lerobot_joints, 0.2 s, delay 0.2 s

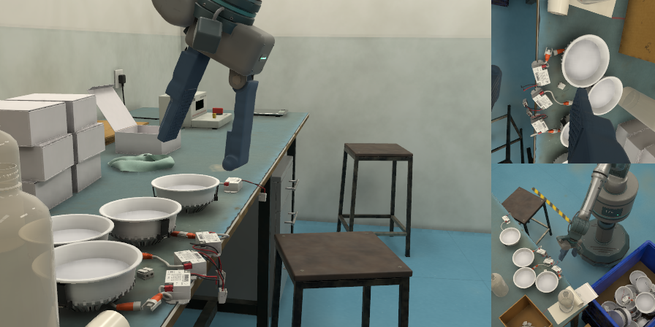R joints 20 38 82 -23 40 140, 684 -297 224, 25 -35 -90, 51 -74 43, 72. Torso joints 163. Camera 967 272 325, -55 -81 -21, -83 56 1
{"j1.pos": 19.6, "j2.pos": 37.9, "j3.pos": 82.5, "j4.pos": -22.5, "j5.pos": 40.3, "j6.pos": 140.5, "grip.pos": 80, "t1.pos": 163.4}

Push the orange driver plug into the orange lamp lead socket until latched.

{"j1.pos": 19.6, "j2.pos": 37.7, "j3.pos": 82.5, "j4.pos": -22.4, "j5.pos": 40.4, "j6.pos": 140.4, "grip.pos": 80, "t1.pos": 119.4}
